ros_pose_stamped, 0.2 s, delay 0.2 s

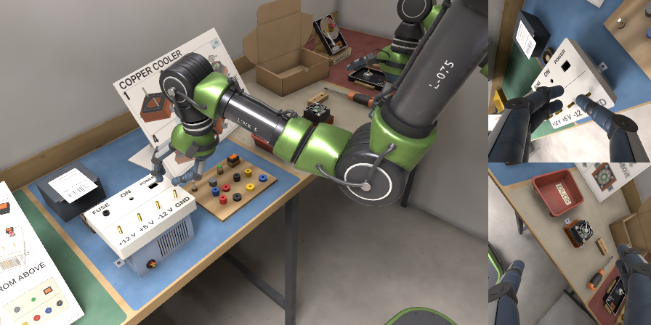R 491 -79 185, 57 14 -81, 80 -30 51, 126, tips 0 -75 146, 12 74 147, -12 74 147. L 517 482 172, 36 47 -81, -49 -64 -59, 17, tips 0 18 145, 12 -16 146, -12 -16 146. Base. Camera -107 679 703, 66 -41 -63, -57 -82 -7
right_pose: {position: {x: 0.4912, y: -0.0792, z: 0.1848}, orientation: {x: 0.755, y: 0.578, z: 0.284, w: 0.122}}
right_gripper: {position: 0.1261}
right_thumb: {thumb_x: 0.0000, thumb_y: -0.0749, thumb_z: 0.1456}
right_index: {index_x: 0.0115, index_y: 0.0737, index_z: 0.1467}
right_middle: {middle_x: -0.0115, middle_y: 0.0737, middle_z: 0.1467}
left_pose: {position: {x: 0.5174, y: 0.4820, z: 0.1718}, orientation: {x: -0.900, y: 0.306, z: -0.099, w: 0.294}}
left_gripper: {position: 0.0169}
left_thumb: {thumb_x: 0.0000, thumb_y: 0.0175, thumb_z: 0.1453}
left_index: {index_x: 0.0115, index_y: -0.0165, index_z: 0.1465}
left_middle: {middle_x: -0.0115, middle_y: -0.0165, middle_z: 0.1465}
base: {forward: 0.0000, left: 0.0000, turn_left: 0.000}

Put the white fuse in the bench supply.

right_pose: {position: {x: 0.4912, y: -0.0791, z: 0.1847}, orientation: {x: 0.755, y: 0.578, z: 0.284, w: 0.122}}
right_index: {index_x: 0.0115, index_y: 0.0736, index_z: 0.1468}
right_middle: {middle_x: -0.0115, middle_y: 0.0736, middle_z: 0.1468}
left_pose: {position: {x: 0.5571, y: 0.4443, z: 0.1628}, orientation: {x: -0.928, y: 0.251, z: -0.073, w: 0.267}}
left_gripper: {position: 0.0172}
left_thumb: {thumb_x: 0.0000, thumb_y: 0.0178, thumb_z: 0.1453}
left_index: {index_x: 0.0115, index_y: -0.0168, index_z: 0.1466}
left_middle: {middle_x: -0.0115, middle_y: -0.0168, middle_z: 0.1466}
base: {forward: 0.0001, left: 0.0000, turn_left: 0.000}
